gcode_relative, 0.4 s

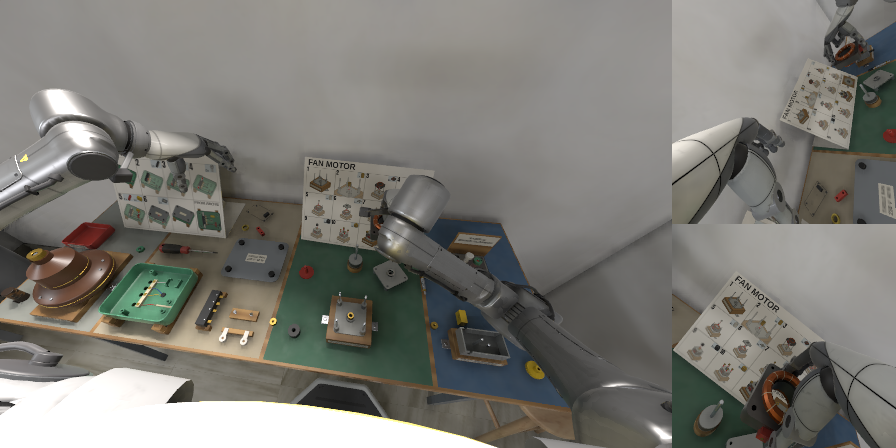R 541 -71 231, 7 1 -100, 100 0 7, 90, tips 10 -4 134, 26 104 137, 7 101 136, -11 47 60. L 541 387 338, 26 8 -96, -71 69 -14, 104, tips 9 10 133, 25 -112 135, 7 -113 135, -11 -113 131. Base. Head 7 49. Camera 133 14 683, 65 8 -75, 13 -99 0

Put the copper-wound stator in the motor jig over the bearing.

T1 G91 G1 X-9.8 Y14.8 Z-18.8 A-0.3 B0.8 C-0.3 S75.3
T2 G91 G1 X0.0 Y-0.4 Z0.2
